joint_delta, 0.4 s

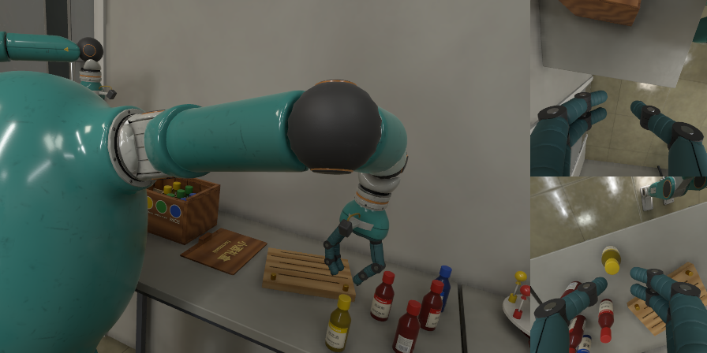R joints 95 135 -103 119 107 -72 -77, 219 -533 171, 3 9 -100, 24 97 10, 27, tips 0 -22 145, 12 22 147, -12 22 147. L joints 92 92 -66 114 -72 94 -129, 393 331 270, 0 -1 -100, -99 -12 0, 28, tips 0 23 145, 12 -22 147, -12 -22 146. Torso joints 477. Base. Camera -456 -618 541, 88 37 -29, 42 -90 12

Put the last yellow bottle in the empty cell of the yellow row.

R487492467489489538488499t500500500i500500500m500500500 L500500500500500500500501t500499500i500500500m500501500
